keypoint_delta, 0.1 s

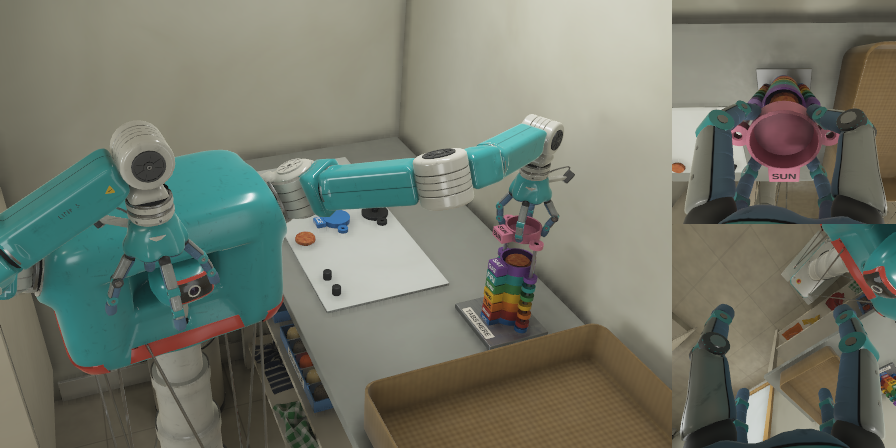R -237 612 784, 0 100 0, 88 0 47, 126, tips 0 -73 123, 72 0 123, 0 72 123, -72 0 123. L 401 809 1262, 0 100 0, 90 0 -43, 70, tips 0 41 123, 41 0 123, 0 -43 123, -43 0 123. Base. Camera 1925, 0 54 84, 100 0 0

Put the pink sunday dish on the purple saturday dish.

R500500500 L500520500486500507513501494t500481495i473498492m496530491r530498491 B500500500
